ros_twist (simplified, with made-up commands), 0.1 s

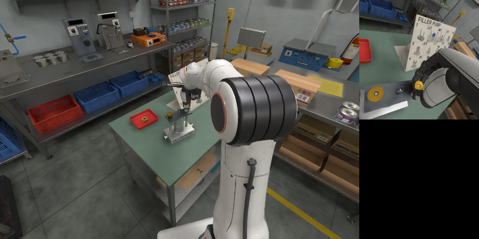R 709 -56 196, 0 0 -100, 95 -31 0, 20, tips 20 44 176, 34 82 177, 9 88 178, -14 61 80, -31 59 72. Base. Head -13 42. Camera 23 138 743, 72 -16 -67, -22 -98 0

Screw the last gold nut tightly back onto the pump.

twist: {linear: {x: 0.001, y: 0.000, z: 0.005}, angular: {x: 0.00, y: 0.00, z: 0.00}}
gripper: {position: 0.019}
thumb: {thumb_x: -0.021, thumb_y: -0.082, thumb_z: 0.021}
index: {index_x: 0.005, index_y: 0.037, index_z: 0.011}
middle: {middle_x: 0.006, middle_y: 0.046, middle_z: 0.016}
ring: {ring_x: 0.000, ring_y: 0.000, ring_z: 0.000}
little: {little_x: 0.000, little_y: 0.000, little_z: 0.000}
cmd_vel: {linear: {x: 0.000, y: 0.000}, angular: {z: 0.00}}
head: {pan: 0.00, tilt: 0.00}
